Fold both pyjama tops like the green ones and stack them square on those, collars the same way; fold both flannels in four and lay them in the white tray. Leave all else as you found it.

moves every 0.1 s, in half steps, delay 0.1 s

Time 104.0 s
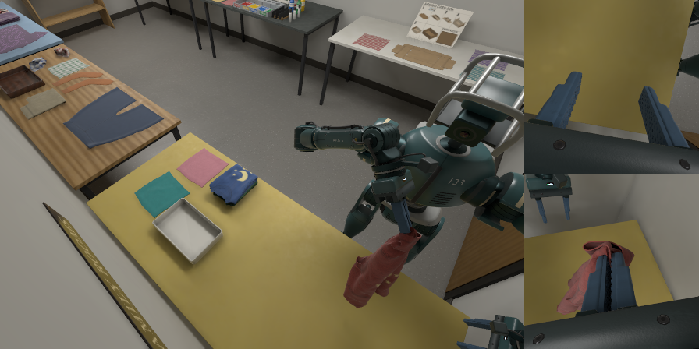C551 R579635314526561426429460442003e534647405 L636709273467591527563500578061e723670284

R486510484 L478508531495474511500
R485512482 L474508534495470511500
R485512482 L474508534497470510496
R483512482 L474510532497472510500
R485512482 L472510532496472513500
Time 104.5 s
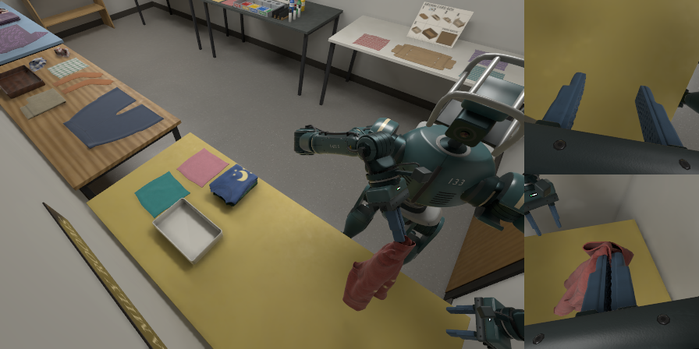C551 R576638309526561426429460442003e534650403 L630711281454588514543508590053e728671287

R485512482 L470510532496470513500
R484512484 L470508530498470512497
R484514484 L470508528498472512500
R485514482 L470510528496472513500
R487512482 L467510527496474515500
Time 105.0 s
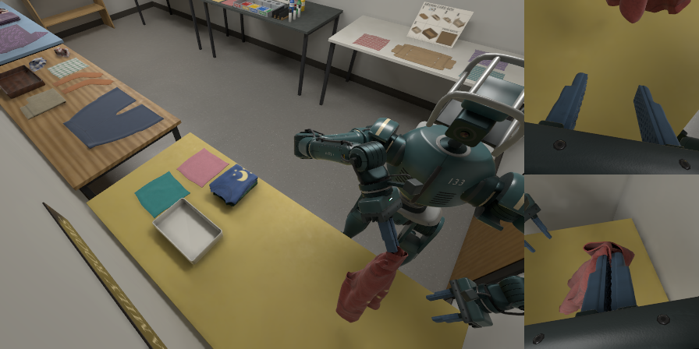C551 R571641305526562426429460442003e534652402 L622714289443582497516515598050e728673286

R488512484 L467510527496474517497
R486514484 L467510527496474519500
R486514484 L467508527496474519500e461512483
R486514484e501502496 L465510527496474519500e447518483
R486514484 L465508525494474519497
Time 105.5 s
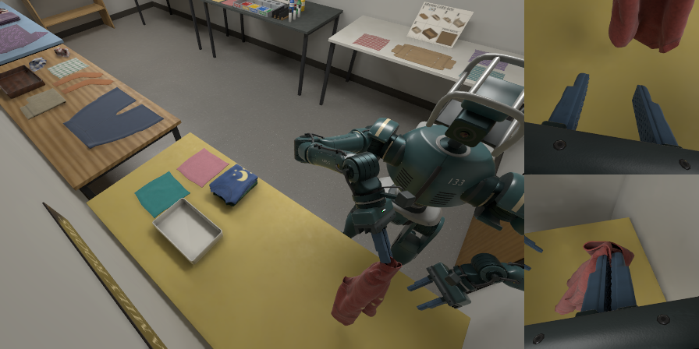C551 R568645300526561426429460442003e535655399 L613717297434572479489519598047e720676283

R484514484 L463508525496472519500
R485516482 L463510525496472517500
R485514482 L461510523496474517500
R486514484 L461510522496474519497
R486514484 L458510520496474519500
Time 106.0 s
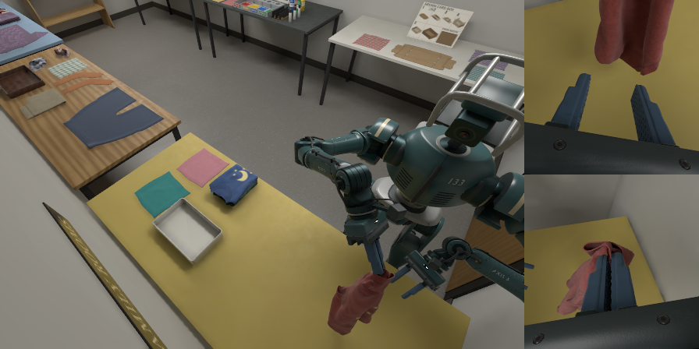C551 R564649295527561426429460442003e535656398 L603719304431560459463519591044e699686279

R485514482 L454508520494474519500
R483514482 L452508519494476519500e410540520
R483514482 L448510515495478521495e419536525
R485514482 L443510508495480523500e429534530
R485516482 L438508504495480525500e436534531
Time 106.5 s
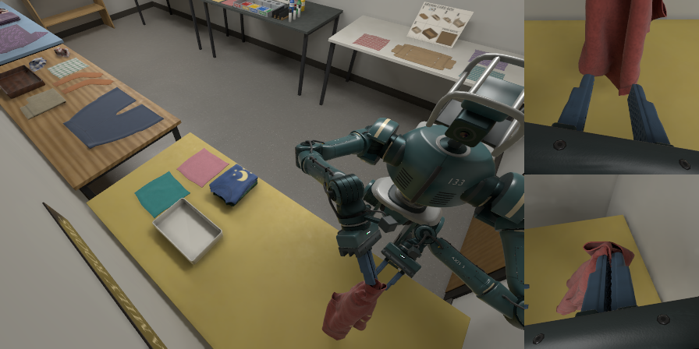C551 R560653291527561426429460442003e536658395 L590722309433546441440513579036e675698284

R485516482 L435508499495482525500e438530535
R483514482 L433508497495482523496e440526536
R488510485 L445506495494486519500
R492506489 L459504495496490513500
R495502495 L479502497499494506500
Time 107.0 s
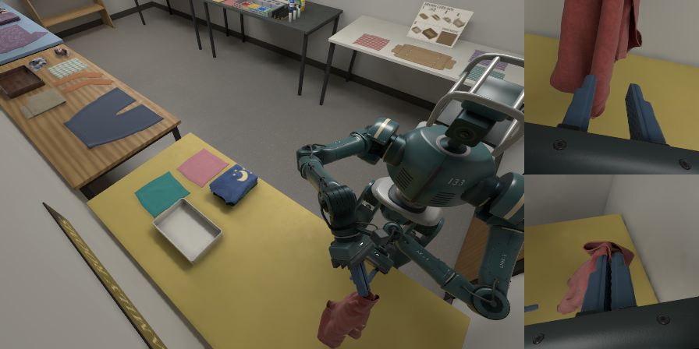C551 R556657286527561426429460442003e537660392 L573724309436528428426502567032e659706293

hold
R500500500
L500500500
hold
hold
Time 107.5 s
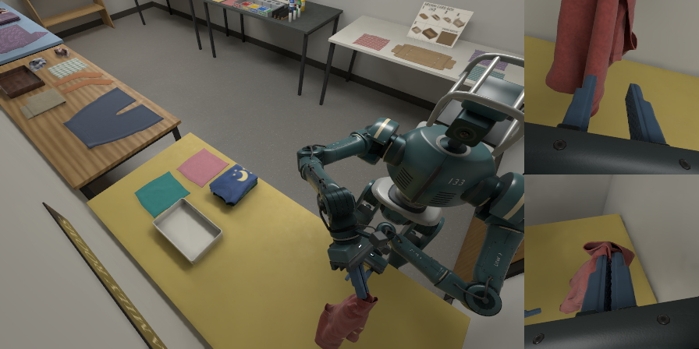C551 R555657285526561426429460442003e537660392 L571724308438526426424500565032e657707295

hold
hold
hold
hold
hold
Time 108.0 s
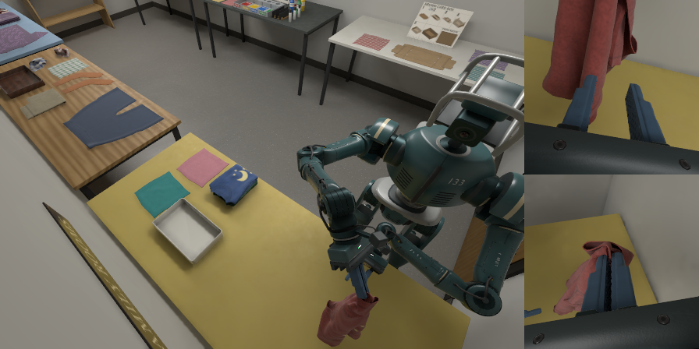C551 R555657285526561426429460442003e537660392 L571724308438526426424500565032e657707295

hold
hold
hold
hold
hold
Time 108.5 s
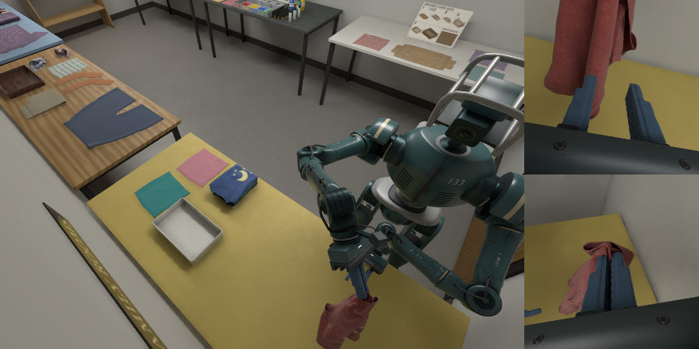C551 R555657285526561426429460442003e537660392 L571724308438526426424500565032e657707295

hold
hold
hold
hold
hold
